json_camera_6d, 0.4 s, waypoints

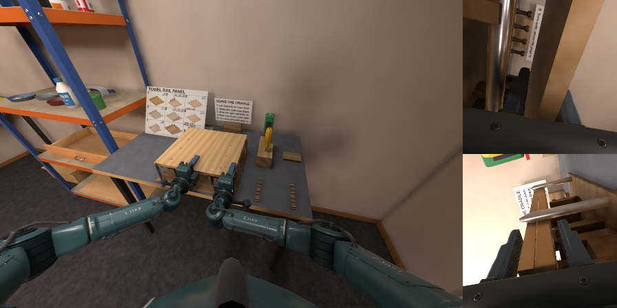R 8 66 642, 26 -60 76, 0 78 62, 44. L -148 30 677, 26 -60 76, 0 -79 -62, 26. Base. Head 0 38. Camera 542, 0 -79 -62
{"right": {"position": [0.008, 0.066, 0.642], "rotation": [0.967, 0.159, -0.200, -0.001, 0.785, 0.620], "gripper": 0.044}, "left": {"position": [-0.148, 0.030, 0.677], "rotation": [-0.966, -0.157, 0.204, -0.002, -0.787, -0.617], "gripper": 0.026}, "base": [0.000, 0.000, 0.000], "head": [0.001, 0.665]}

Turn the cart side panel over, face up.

{"right": {"position": [0.008, 0.066, 0.644], "rotation": [0.967, 0.158, -0.199, -0.001, 0.786, 0.618], "gripper": 0.044}, "left": {"position": [-0.146, 0.024, 0.684], "rotation": [-0.966, -0.157, 0.203, -0.001, -0.789, -0.615], "gripper": 0.026}, "base": [0.000, 0.000, 0.000], "head": [0.000, 0.665]}
